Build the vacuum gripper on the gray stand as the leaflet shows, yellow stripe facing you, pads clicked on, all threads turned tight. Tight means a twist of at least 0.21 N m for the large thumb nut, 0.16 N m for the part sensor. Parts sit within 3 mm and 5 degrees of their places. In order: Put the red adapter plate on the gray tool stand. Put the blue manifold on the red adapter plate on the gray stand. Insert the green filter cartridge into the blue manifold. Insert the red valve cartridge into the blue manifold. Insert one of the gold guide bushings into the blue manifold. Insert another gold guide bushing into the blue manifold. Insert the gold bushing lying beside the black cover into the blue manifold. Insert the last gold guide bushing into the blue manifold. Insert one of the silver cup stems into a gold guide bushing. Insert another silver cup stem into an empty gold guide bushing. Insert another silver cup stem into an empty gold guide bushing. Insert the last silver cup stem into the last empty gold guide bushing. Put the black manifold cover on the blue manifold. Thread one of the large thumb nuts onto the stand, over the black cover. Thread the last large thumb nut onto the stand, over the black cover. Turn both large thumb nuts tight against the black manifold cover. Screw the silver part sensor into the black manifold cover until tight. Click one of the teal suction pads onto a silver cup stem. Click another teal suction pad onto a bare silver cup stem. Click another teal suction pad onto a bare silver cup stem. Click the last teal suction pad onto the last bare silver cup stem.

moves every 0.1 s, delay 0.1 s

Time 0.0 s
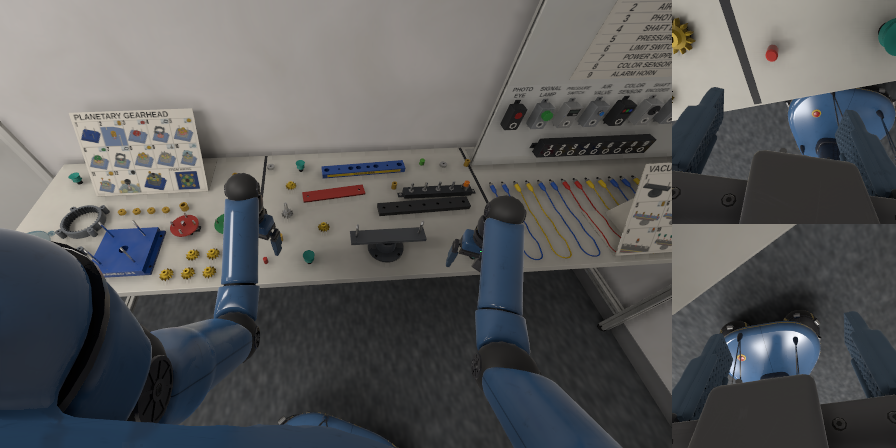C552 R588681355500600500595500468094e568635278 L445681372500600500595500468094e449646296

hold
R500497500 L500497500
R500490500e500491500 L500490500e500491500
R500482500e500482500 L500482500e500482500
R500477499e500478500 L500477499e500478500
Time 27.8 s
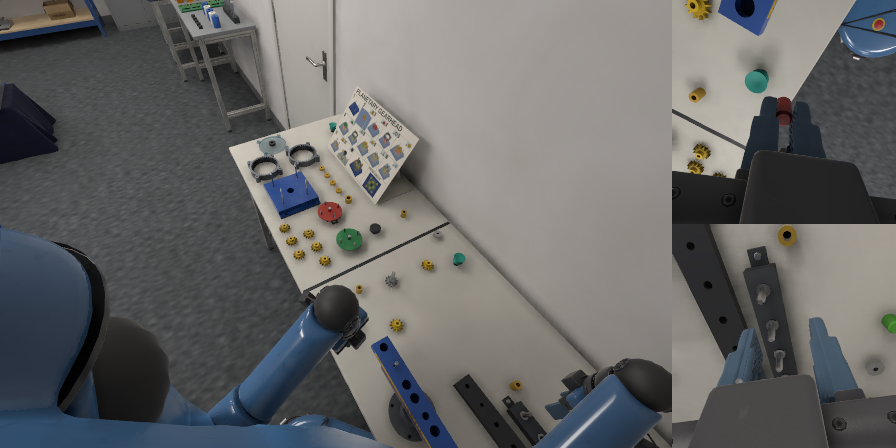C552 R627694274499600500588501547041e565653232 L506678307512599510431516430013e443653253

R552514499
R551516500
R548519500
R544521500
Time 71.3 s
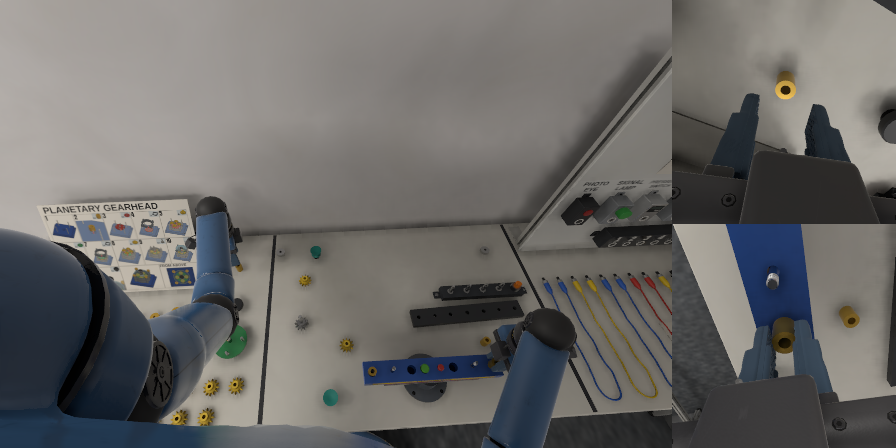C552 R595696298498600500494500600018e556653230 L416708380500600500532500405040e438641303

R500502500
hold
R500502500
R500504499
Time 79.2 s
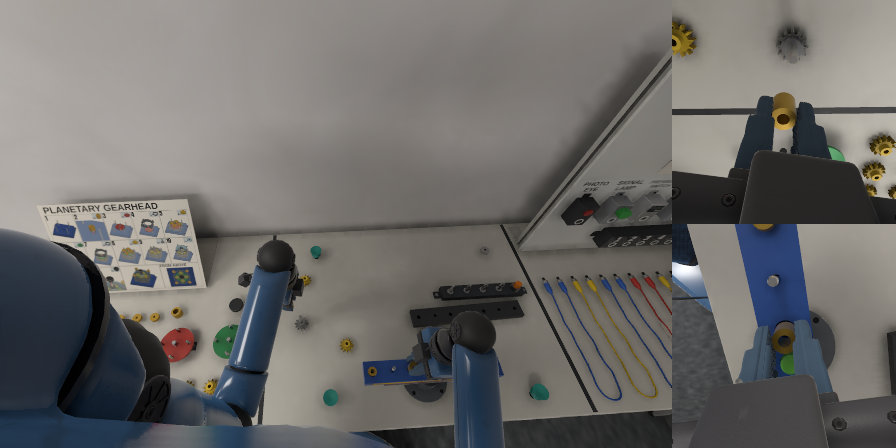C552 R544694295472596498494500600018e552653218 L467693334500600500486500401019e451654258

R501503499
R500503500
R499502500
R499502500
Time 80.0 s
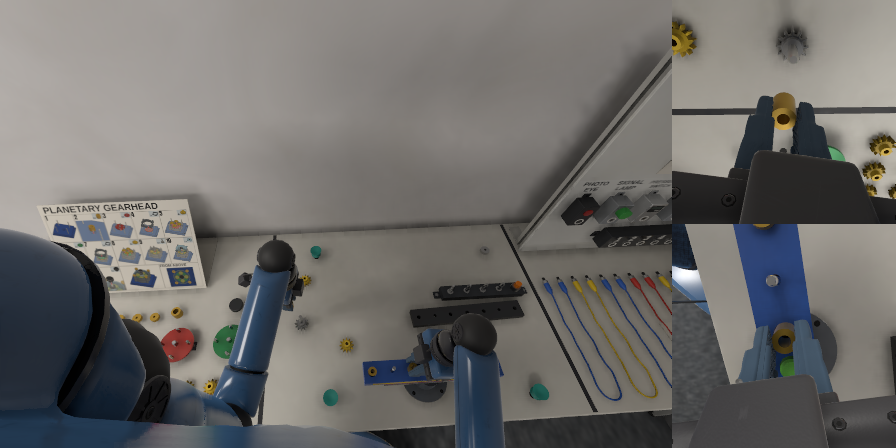C552 R544696295470595498495500600018e552653218 L467693334500600500486500401019e451654258

R500504499
R500505500
R500505500
R500505500
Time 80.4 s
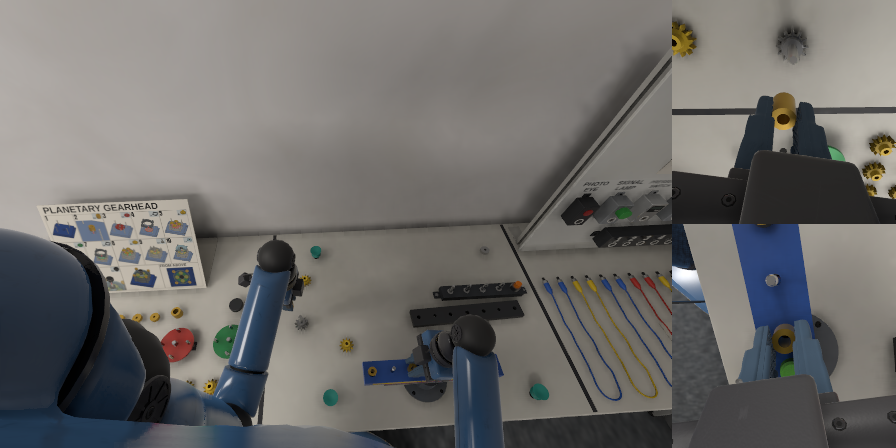C552 R544698295470595498495500600018e552653217 L467693334500600500486500401019e451654258

R500505500500500500515
R500503500
R500502500
hold
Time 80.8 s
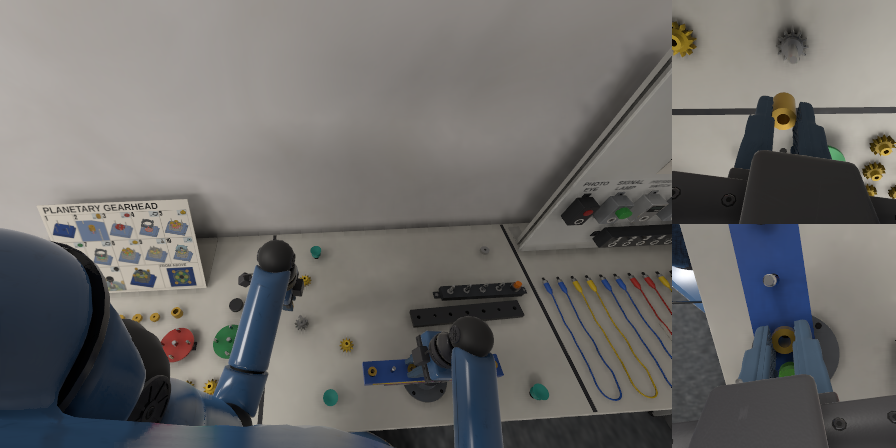C552 R544700295470595498494500600030e552653217 L467693334500600500486500401019e451654258

R500500500
hold
hold
hold
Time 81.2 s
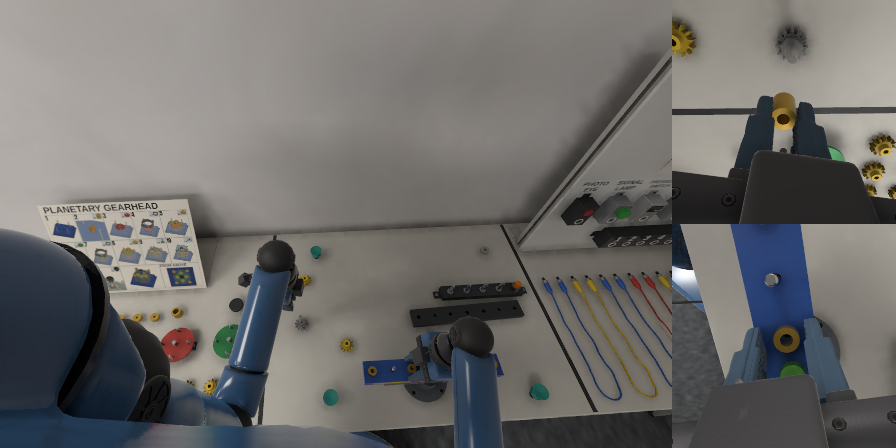C552 R544700295470595498495500600033e552653217 L467693334500600500486500401019e451654258

R500500500
hold
R500499500
R501492504500501499500
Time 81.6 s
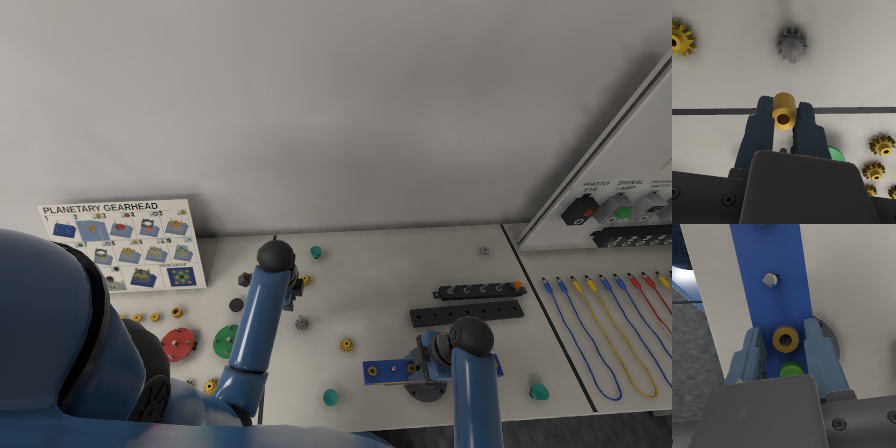C552 R544700295470595498495500600033e552653217 L467693334500600500486500401019e451654258

R502484509500502498496
R505486524499505495500
R509493540498509491500
R511501549498510489500
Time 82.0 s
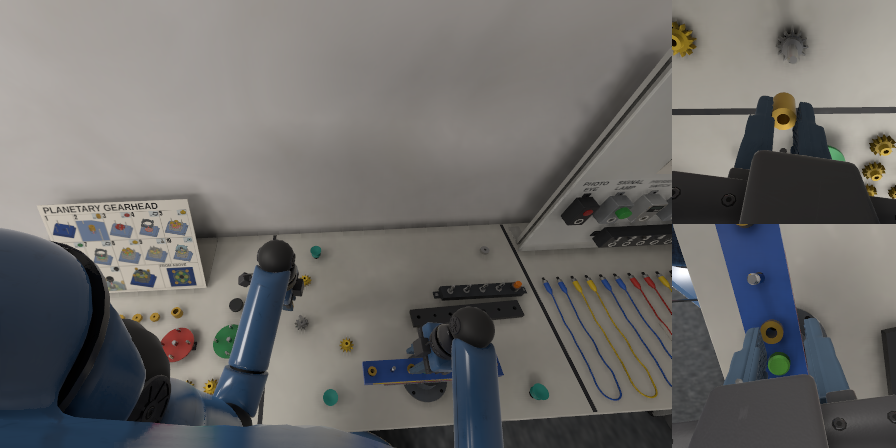C552 R546695303476597499501501600030e553654229 L467693335500600500486500401019e451654259

R511506553499510489500
R511508551500511489500
R511509548500511489500
R509507538501508491500
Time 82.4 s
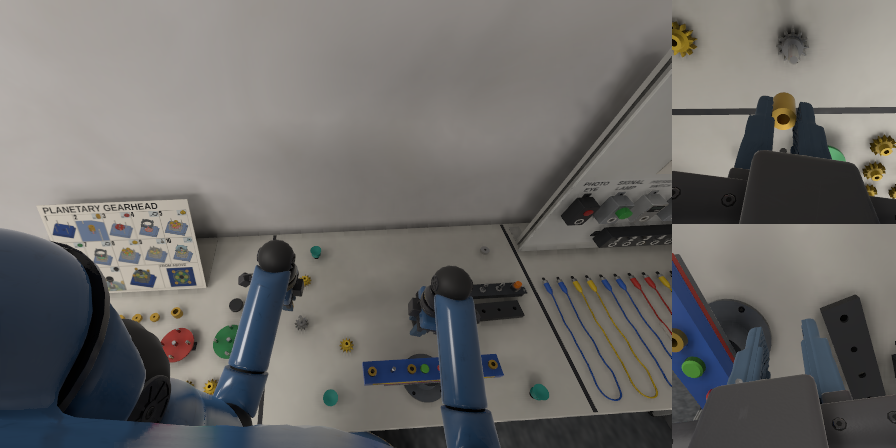C552 R551697325492600499517502598029e553650249 L467693334500600500486500401019e451654258

R506504526501505494500
R504502513501503497500
R502501504
R500500500
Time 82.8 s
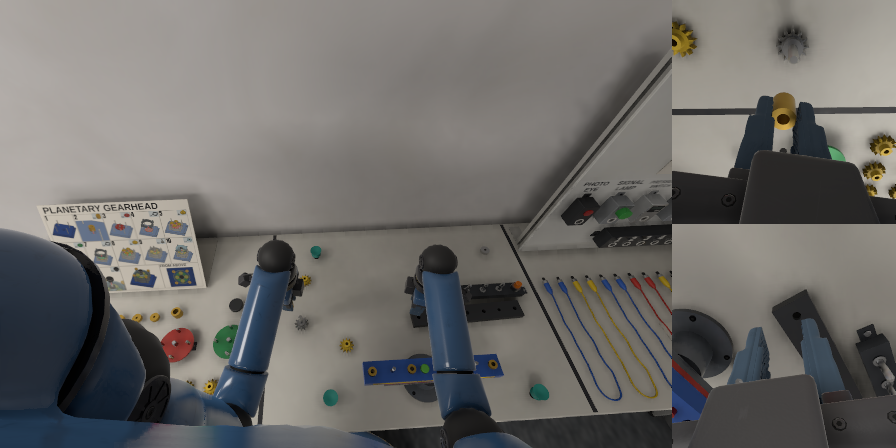C552 R553699335500600500524500597029e553648256 L467693334500600500486500401019e451654258

hold
hold
hold
B500499500
B501494503
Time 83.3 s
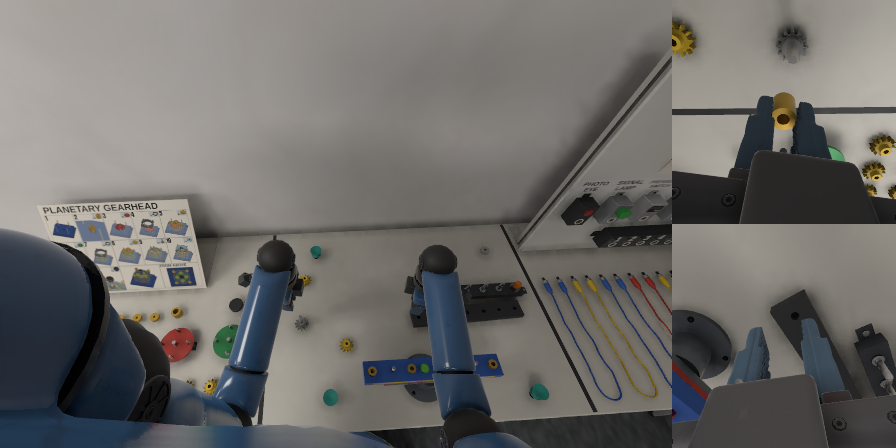C552 R553699335500600500524500597029e553648256 L467693334500600500486500401019e451654258

B502487506
B503479509
B504471513
B505463516
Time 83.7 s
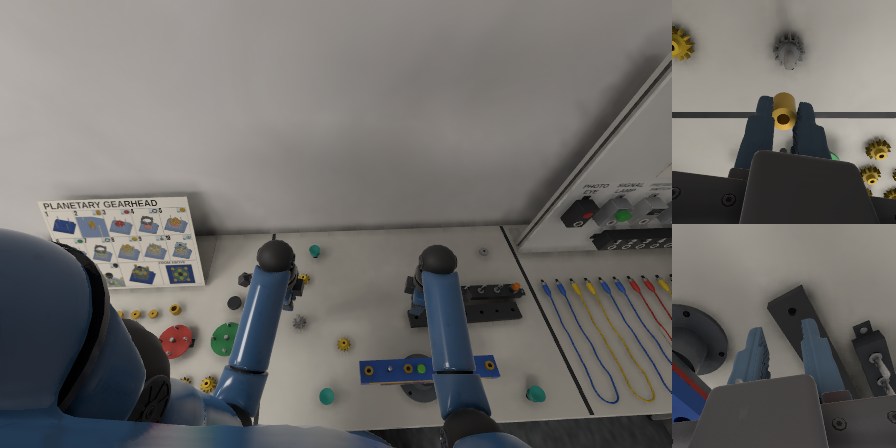C552 R554699335500600500524500597029e556648255 L467693334500600500486500401019e454654257

B506457519
B508452522
R501500500 B509448524
B509443526
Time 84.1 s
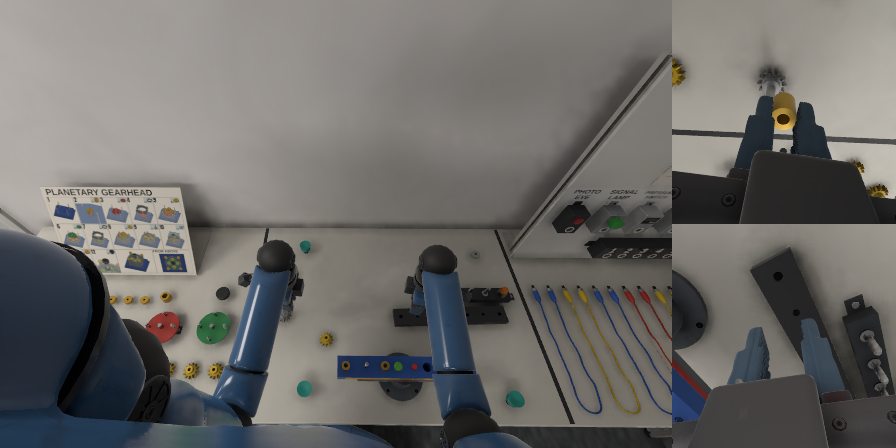C552 R553699336500600500524500597029e556648256 L467693335500600500486500401019e454654258

B509440527
B510437528
B511435530
B511435530
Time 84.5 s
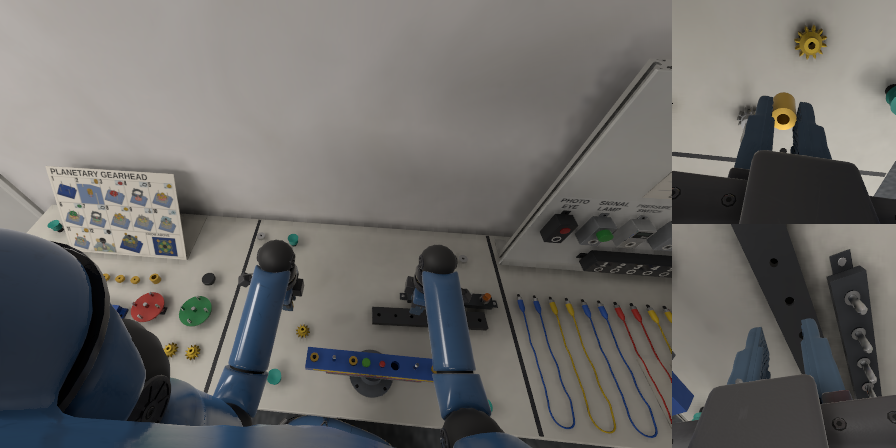C552 R553699335500600500524500597029e557648256 L467693334500600500486500401019e454654257

B510435529
B510436529
B510439528
B509442526
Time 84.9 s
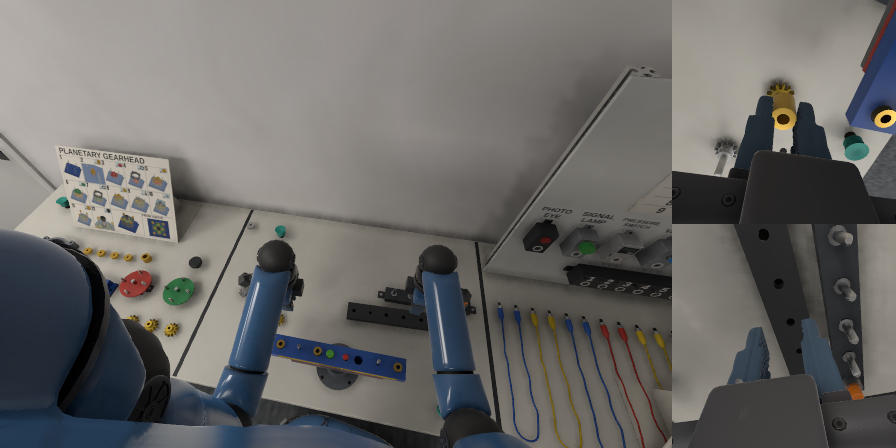C552 R553699336500600500524500597029e556648256 L466693334500600500486500401019e453654257

B508446525
B508450523
B507456520
B506462517
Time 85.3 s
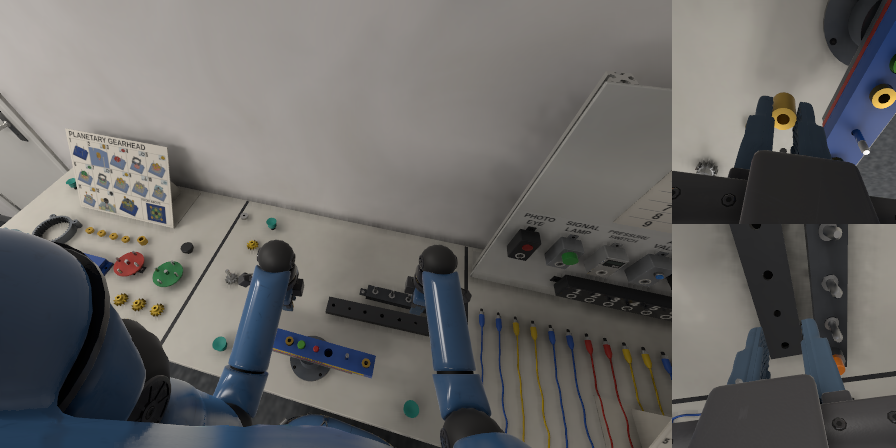C552 R553699336500600500524500597029e554648256 L466693334499600500486500401019e452654258

B504469514
B503476511
B502484508
B501492504
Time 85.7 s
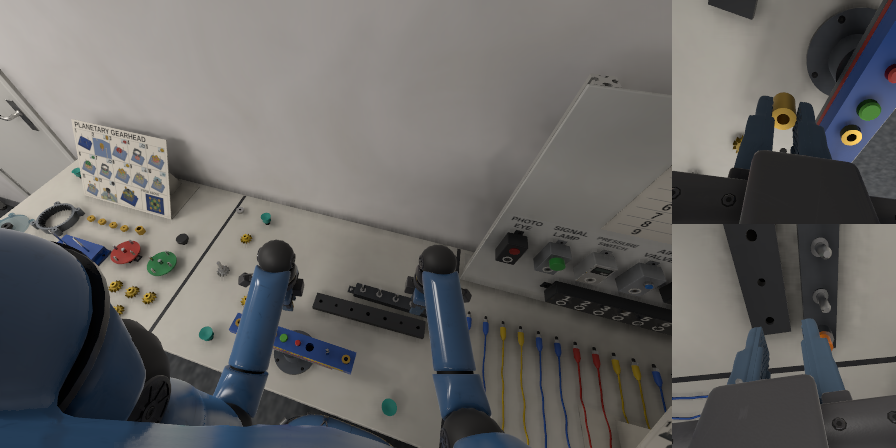C552 R553699335500600500524500597029e552648256 L466693334499600500486500401019e450654258

hold
hold
hold
hold
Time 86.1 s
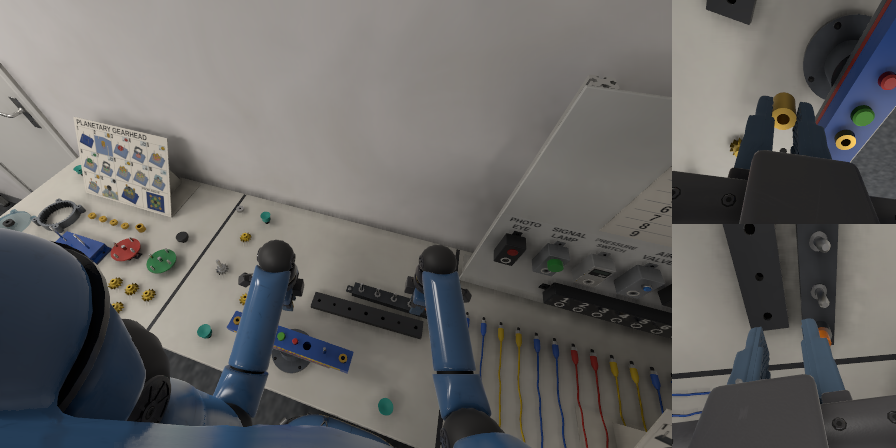C552 R553699335500600500524500597029e553648256 L467693334500600500486500401019e451654258

hold
hold
hold
hold
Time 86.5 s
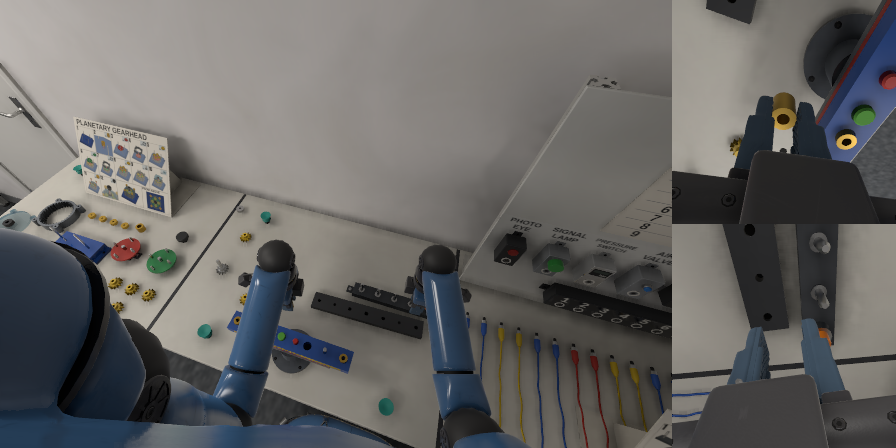C552 R553699335500600500524500597029e553648256 L466693334500600500486500401019e450654258

hold
R502502511500503500500 L504497490500502500500
R505505521500505500500 L510494479500504500500
R506505522500505500500 L516493469500506500500
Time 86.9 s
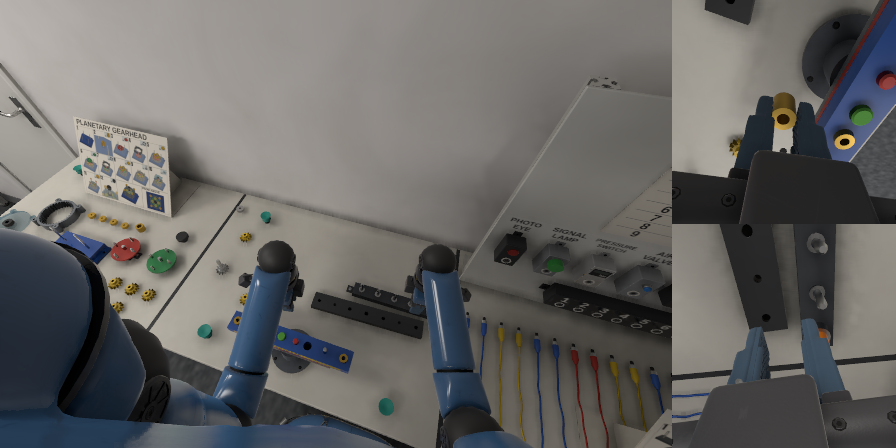C552 R554700339500600500527500596029e554646260 L468692331500600500483500401019e450654255

R505504518500504500500 L520493463500508500500
R502502511 L521495460500508499500
R500500503500501500500 L519500462499507499500
L513506473499506499500
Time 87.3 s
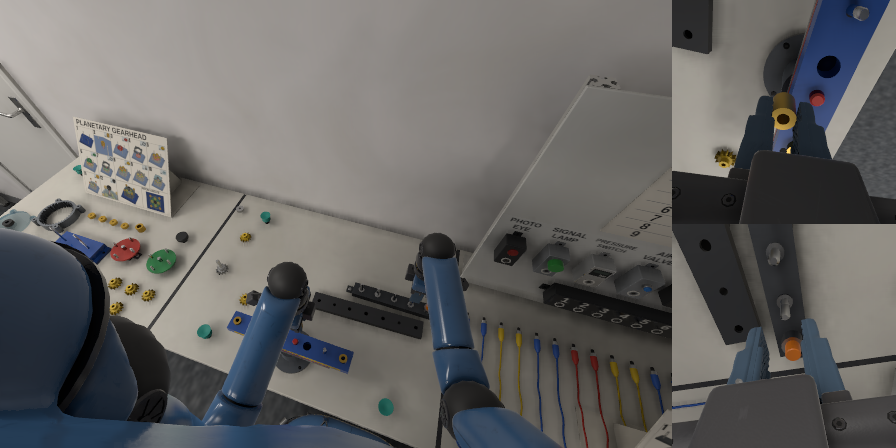C552 R555702345500600500532500595029e554644265 L476690315499600501472501404019e443652244

L507511485500504499500
L503509493
L502505499
hold
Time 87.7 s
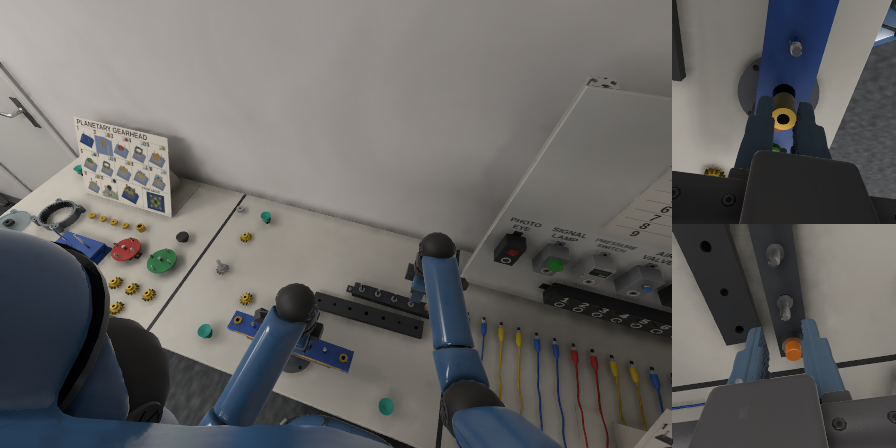C552 R555702345500600500532500595029e554644266 L479694309500600501468501405019e440651241

L500501500
hold
hold
hold
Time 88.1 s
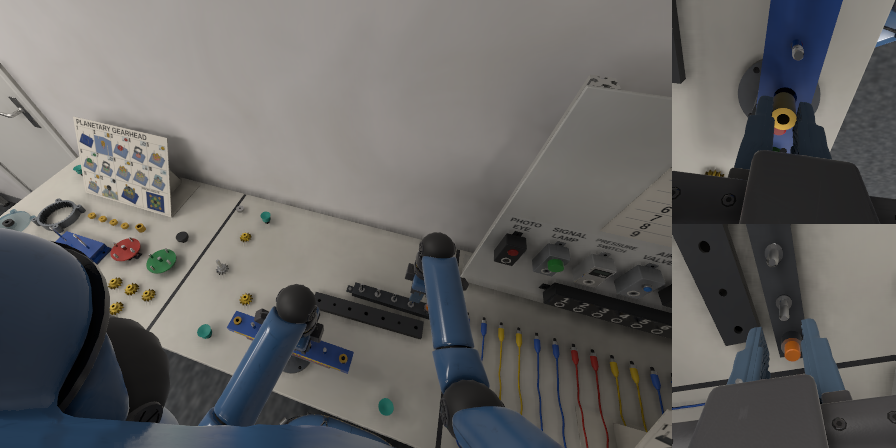C552 R555702345500600500532500595029e554644265 L479694309500600500468501405019e440651241

hold
hold
L501501500499500500500
L501502499
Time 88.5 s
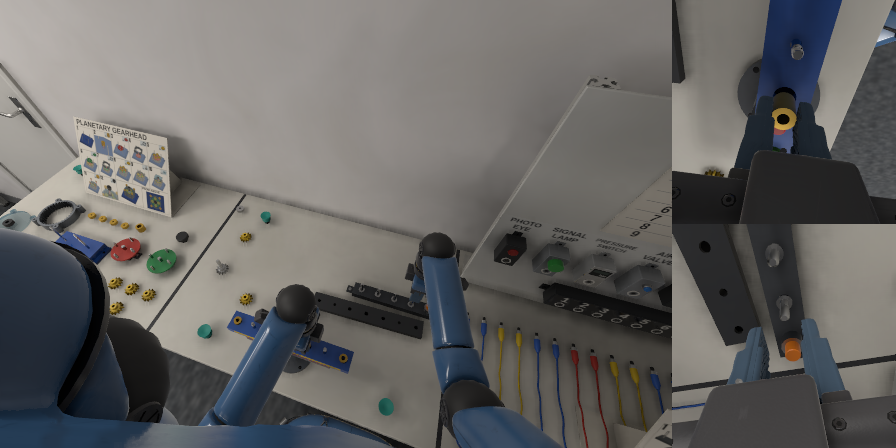C552 R555702345500600500532500595029e554644265 L479694309500600500468500405019e440651241

L501503499
L500503500
L500503500
L500502500
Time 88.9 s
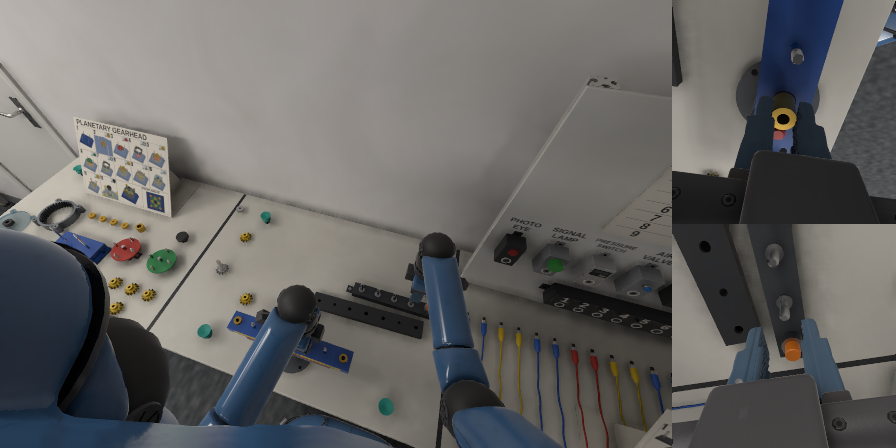C552 R555702345500600500532500595029e554644266 L480696309500600500468500405019e440651241

L500501500
L500501500
L500502499
L500502499
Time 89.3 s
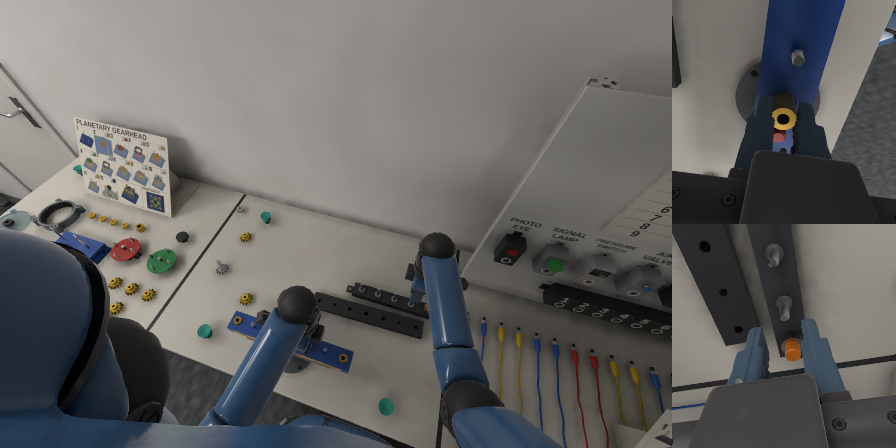C552 R555702345500600500532500595029e554644265 L480697309500600500468500405019e440651241

L500503500
L500505500
L500505500
L500505500
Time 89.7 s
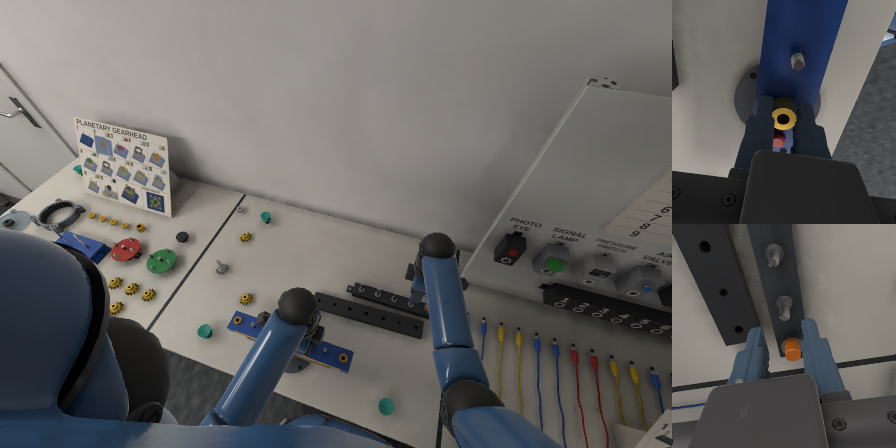C552 R555702345500600500532500595029e554644266 L480699309500600500468500405019e440651241

L500505500500500500514
L499504499
L499502499
L500501500
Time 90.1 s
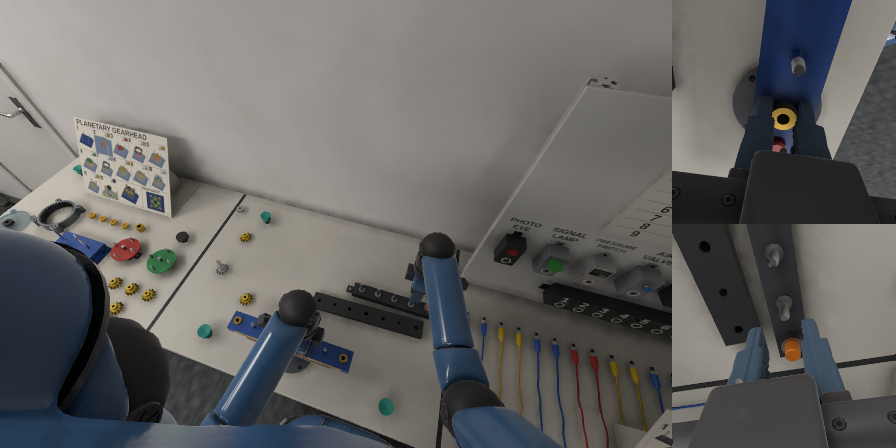C552 R555702345500600500532500595029e554644266 L480701309500600500468500405029e440651240

hold
hold
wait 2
R500511501 L502490502
R500522501 L506480507500500500497
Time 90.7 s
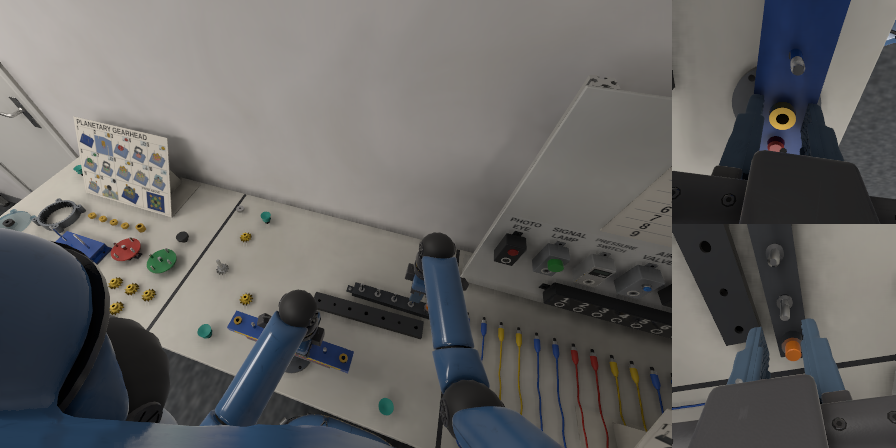C552 R555702346500600500532500595029e554644266 L480700309500600500468500405033e440651241

R500524501 L515480520
R500523500 L525485532
R500521500 L531493538
R500518501501500500470 L533501541
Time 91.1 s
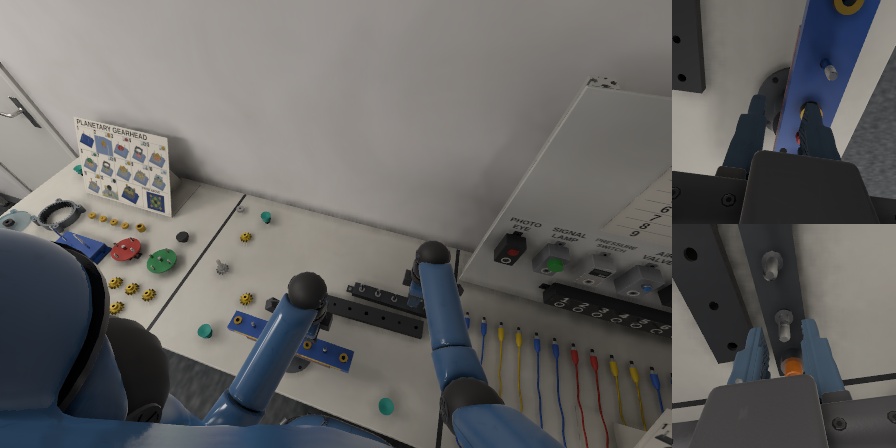C552 R555713346500600500532500595029e554643267 L488693319500600500468500405030e449654256

R500511501 L533506541
R500505499 L532508540
R500502499 L531510540
L531512539
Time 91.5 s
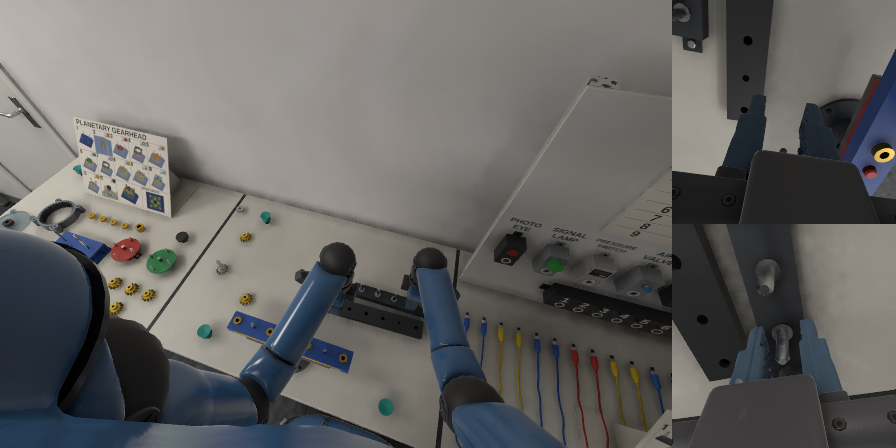C552 R555718346500600500532500595013e554643267 L502696338500600499468499405030e461652275

L531513539
L529512537501501500500
L522509528
L515506519
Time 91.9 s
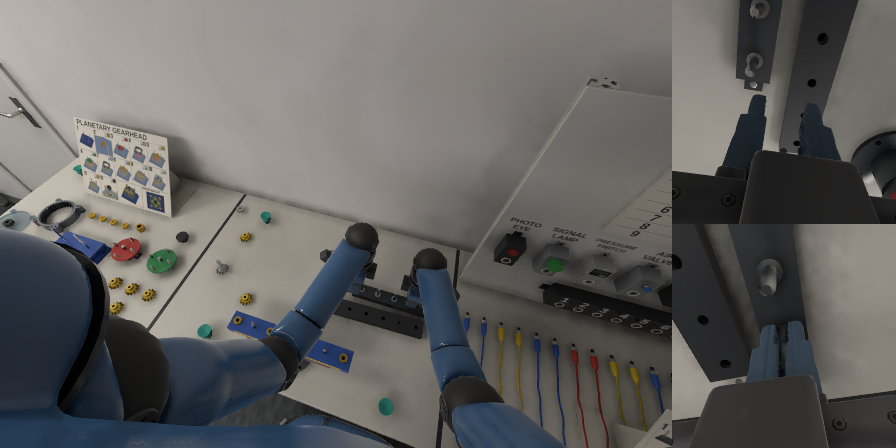C552 R555718346500600500532500595009e554643267 L515701354499600499467499405030e472646290

L508502509
L502500502
hold
hold
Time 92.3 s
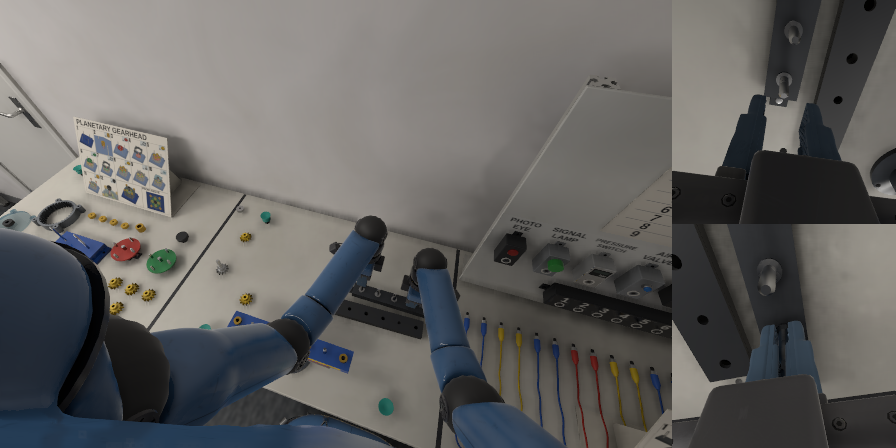C552 R555718346500600500532500595009e554643267 L519702358500600500467500406030e473645292

R500489500 L500510500
R500478498 L500521500
R499471491500502500500 L499524500
R497468482499504500500 L499522500
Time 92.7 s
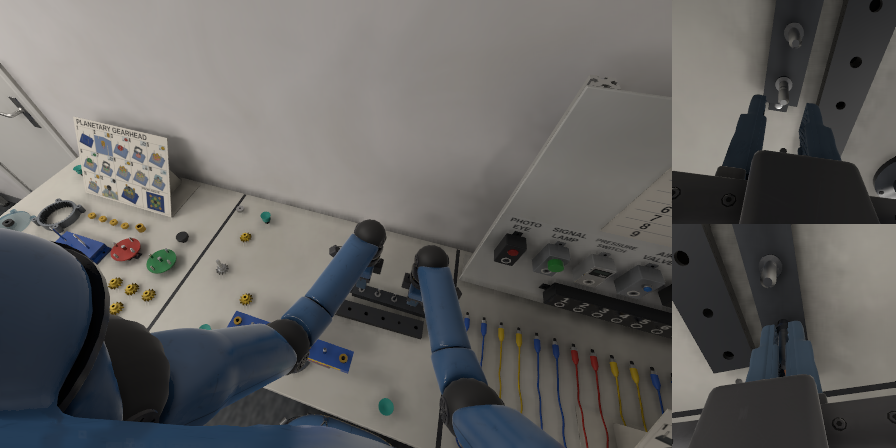C552 R555711345500600501533499595009e554645264 L518708358500600500467499406030e473644292

R495469469499506500500 L500519499
R494471458500507500500 L500516499500499499470
R493476452500507500500 L500510499
R493480450499507500500 L500505499501500500500
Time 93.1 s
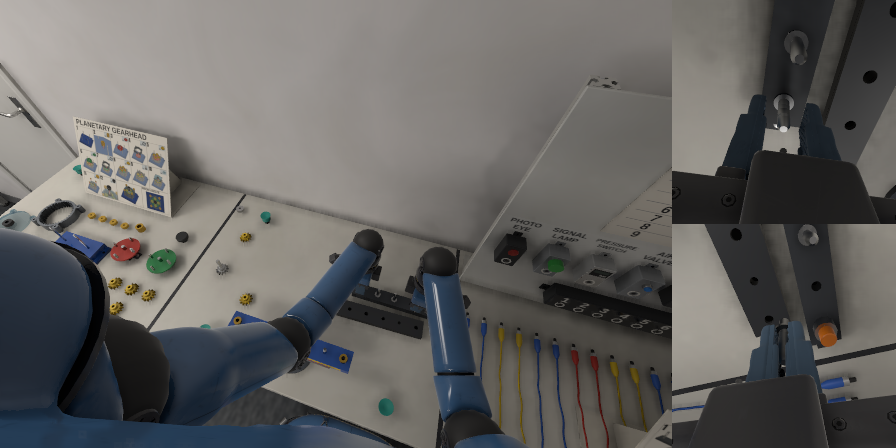C552 R553698330500600501541499591009e553651247 L518717358500600499468499405030e474644293

R493484449499507500500 L500502500
R492488448499507500500
R492493449499507500500
R493498452499507500500
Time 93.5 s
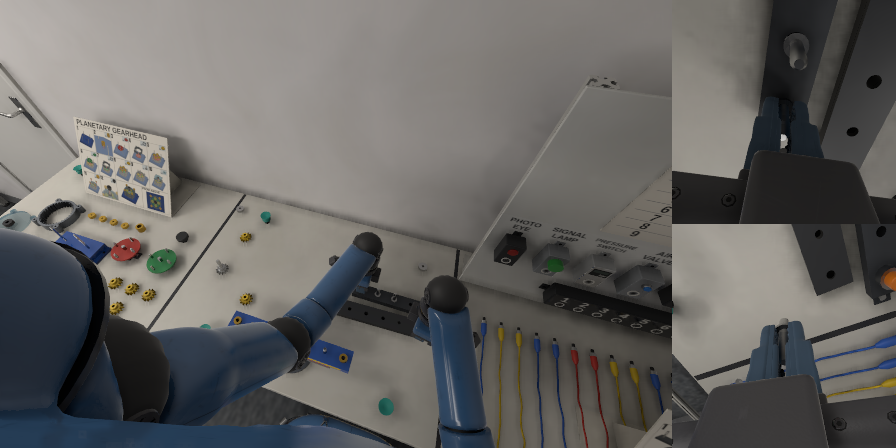C552 R550691308500600501551499586009e553654227 L518718358500600500468500405009e474644293

R495504463499506500500
R497508476499504501500
R498506488
hold
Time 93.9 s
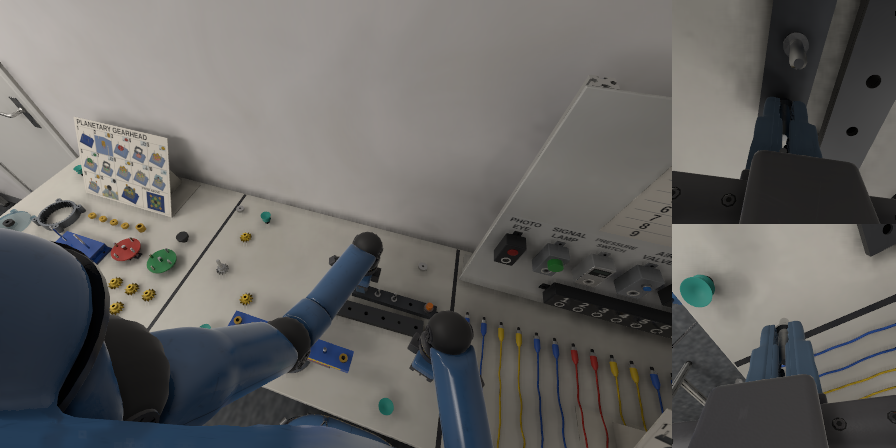C552 R548693294500600500557500582009e554653216 L518718358500600500468500405009e474644293

hold
hold
L500489500
L499477498
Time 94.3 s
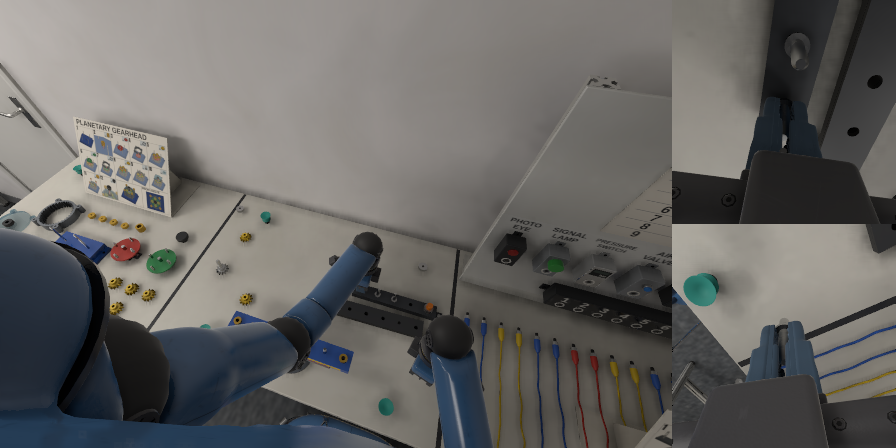C552 R548693293500600500557500582009e554653215 L518717358500600500468500405009e474644292

L494471491
L488469484
L480469475
L474471467
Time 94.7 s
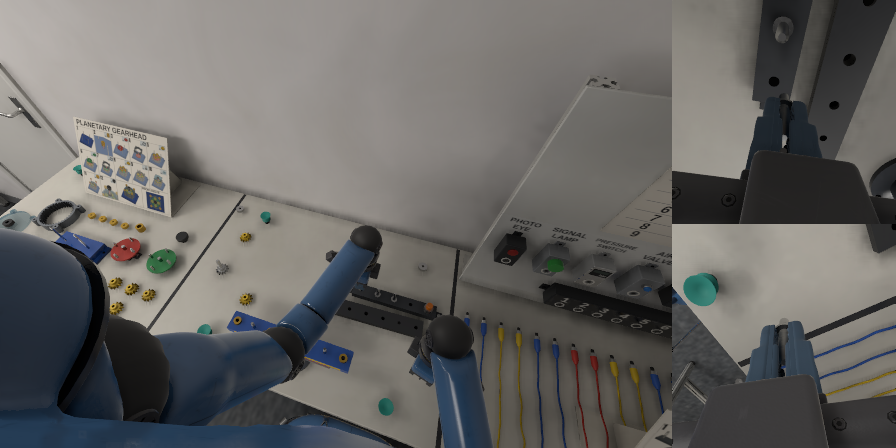C552 R548693293500600500557500582009e553653216 L515704353500600501468501405009e468648285

L470475463
R500499499 L469478461
L468481460
L468484460
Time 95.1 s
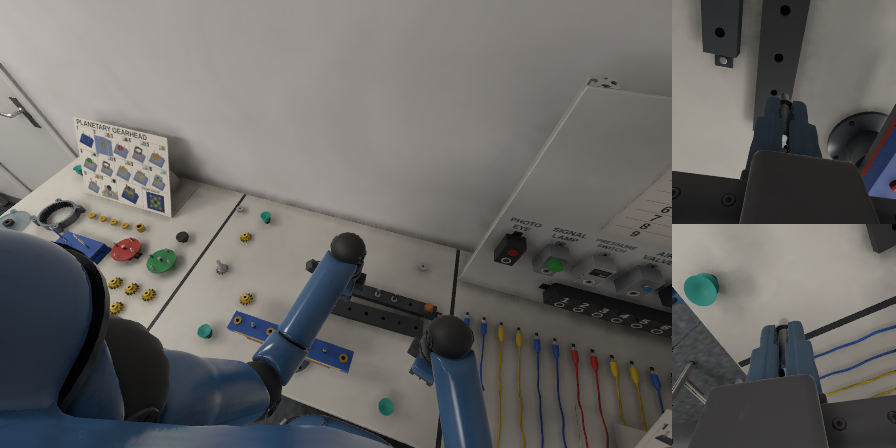C552 R548693293500600500557500582009e554653216 L502693337501600501468501405009e457653269

L468487460501500499500
L468490460503500498500
L468494460503500499500
L470499462501500500500
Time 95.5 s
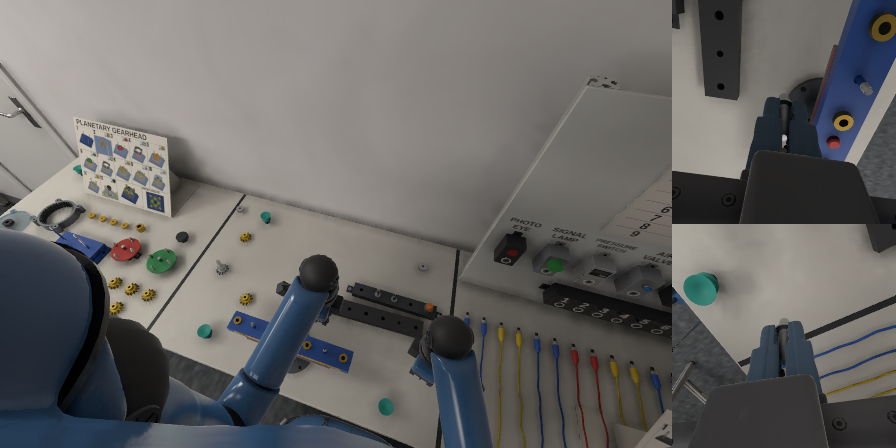C552 R548693293500600500557500582009e554653215 L487687319503600504468505405009e444653249

L479506473497500501500
L490510487495500503500
L497507496
hold
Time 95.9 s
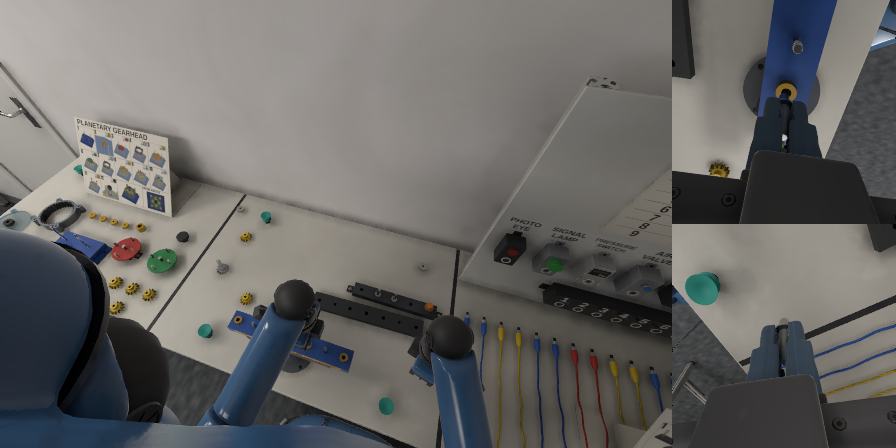C551 R548693293500600500557500582009e554653216 L480690309500600501468501405009e441651242

hold
hold
hold
hold
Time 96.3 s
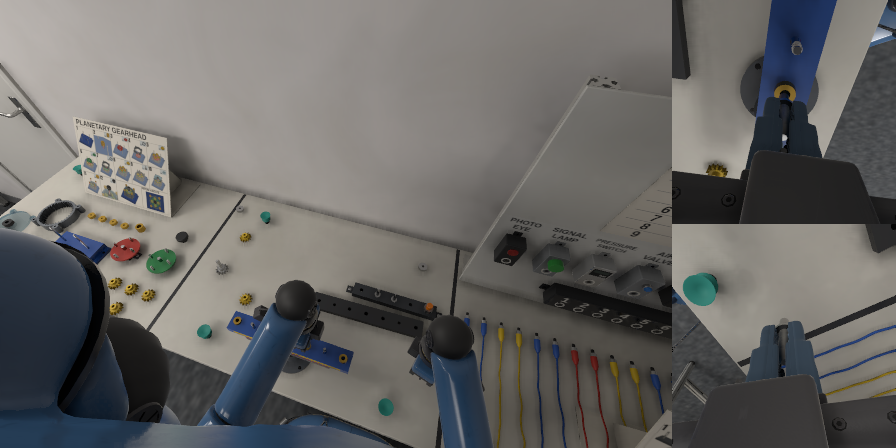C552 R548693293500600500557500582009e554653215 L480690309500600500468500405009e441651242

L500501500
L500503500
L499504500
L499505500
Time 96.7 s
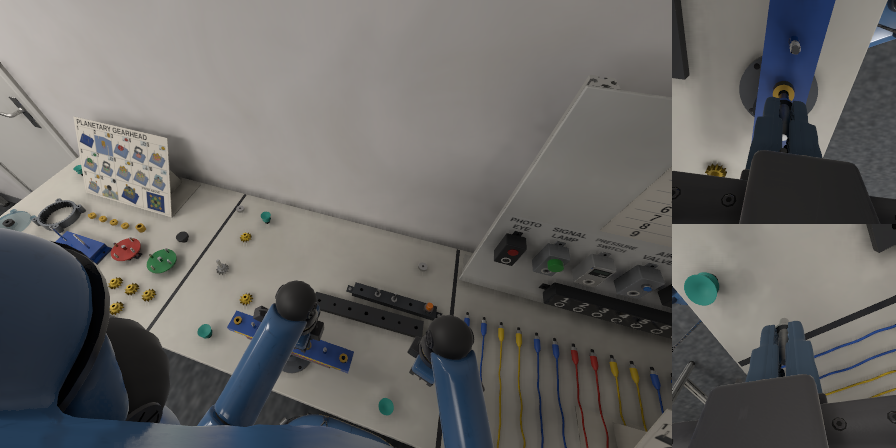C552 R548693293500600500557500582009e554653216 L479691309500600500468500405009e440651241

L500505500
L500505499
L500505499
L500505500
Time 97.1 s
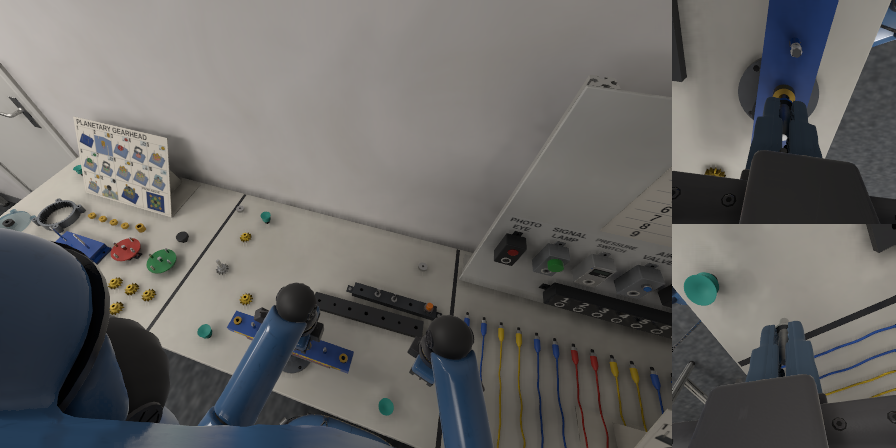C552 R548693293500600500557500582009e554653216 L479693309500600500468500405009e440651241

L500505500
L500505500
L500505500500500500514
L500503500
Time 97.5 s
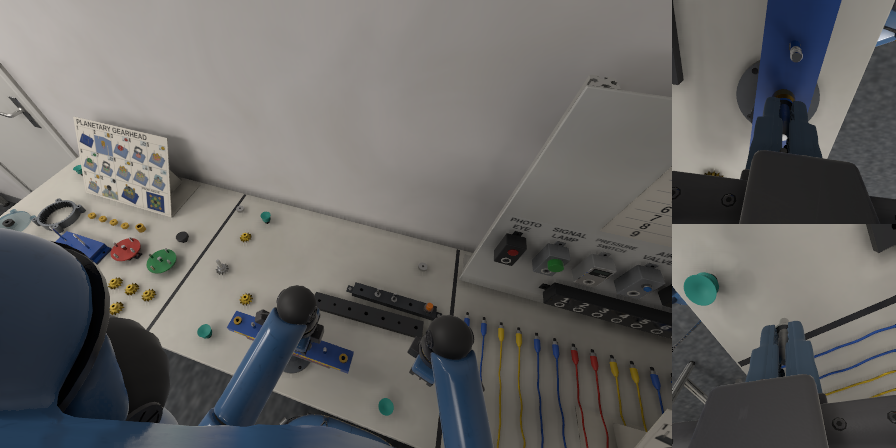C552 R548693293500600500557500582009e554653216 L479696309500600500468500405009e440651241

L500501500
hold
hold
hold
